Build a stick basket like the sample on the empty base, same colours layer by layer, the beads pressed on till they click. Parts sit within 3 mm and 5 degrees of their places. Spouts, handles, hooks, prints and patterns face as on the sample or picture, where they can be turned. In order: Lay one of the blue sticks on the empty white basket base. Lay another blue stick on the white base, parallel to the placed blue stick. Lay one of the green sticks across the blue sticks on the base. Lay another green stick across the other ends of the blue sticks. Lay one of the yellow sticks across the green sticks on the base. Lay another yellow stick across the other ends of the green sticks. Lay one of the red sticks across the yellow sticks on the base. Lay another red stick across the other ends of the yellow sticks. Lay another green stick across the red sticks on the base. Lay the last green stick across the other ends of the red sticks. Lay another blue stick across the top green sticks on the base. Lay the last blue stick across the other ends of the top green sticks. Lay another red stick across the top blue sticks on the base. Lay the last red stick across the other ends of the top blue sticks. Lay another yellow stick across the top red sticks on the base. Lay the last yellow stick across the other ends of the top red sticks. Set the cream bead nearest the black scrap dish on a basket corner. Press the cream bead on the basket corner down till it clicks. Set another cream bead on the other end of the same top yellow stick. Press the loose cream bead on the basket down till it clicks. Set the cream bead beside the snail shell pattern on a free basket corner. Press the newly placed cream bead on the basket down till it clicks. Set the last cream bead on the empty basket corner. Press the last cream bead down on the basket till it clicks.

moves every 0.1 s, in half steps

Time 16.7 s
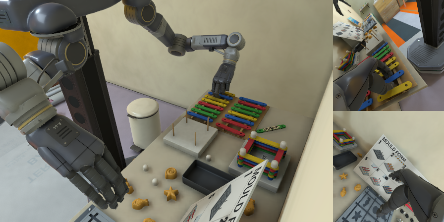C536 R462585320500600500590500457096t515488623i521606624m504606625r487607622l472604602e381580354 L550647483500600500559500581016t514469625i523438626m506438625r490460566l479461560e507609544

Lt500501500
hold
Lt500498500
Lt500498500i500502500m500501500
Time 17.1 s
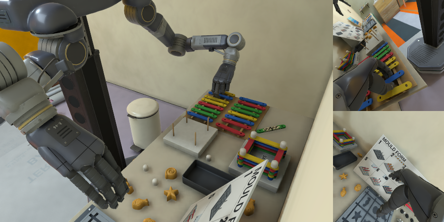C536 R462585320500600500590500457096t515488623i521606624m504606625r487607622l472604602e381580354 L550647483500600500559500581016t515469625i523438626m506438626r490460566l479461560e507609544

Lt500494500i500506500m500505500
Lt500494500
Lt500498499i500502499m500501499
Lt501497499r500500499l500500499
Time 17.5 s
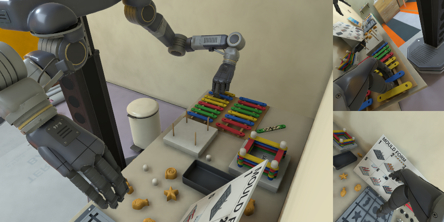C536 R462585320500600500590500457096t515488623i521606624m504606625r487607622l472604602e381580354 L550646483500600500559500581013t514468625i524441626m506440626r490460566l479461560e507609544

L500488500
L498470498m500501500
L491452483500494500500r500500499
L483440463500484500500
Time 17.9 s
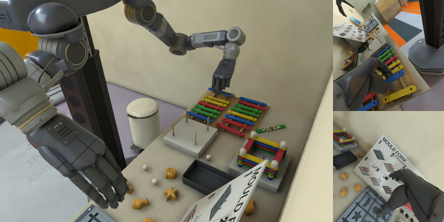C536 R462585320500600500590500457096t515488623i521606624m504606625r487607622l472604602e381580354 L549639480500600500556500583013t515468625i524440625m506439626r490460565l478461559e509608544

L476440442498472500500
L471448430498462500500e501508488
L470456423500454500500
L470458423500446500500
